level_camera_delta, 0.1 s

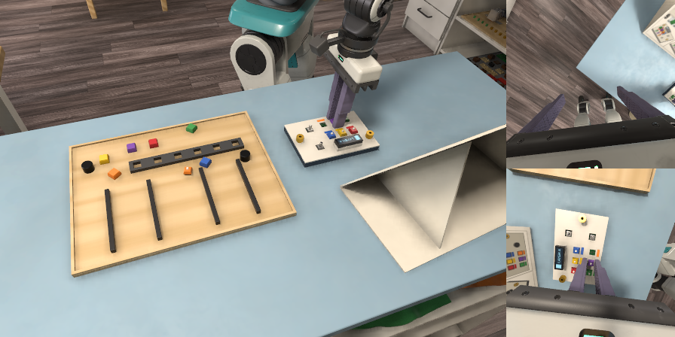R 195 521 596, 0 100 1, -31 -1 95, 18. L 520 319 902, 0 100 0, -41 0 -91, 128. Base. Camera 552, 2 76 65, 100 -3 0

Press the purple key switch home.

R500498500500500500511 L500500500 B500500500
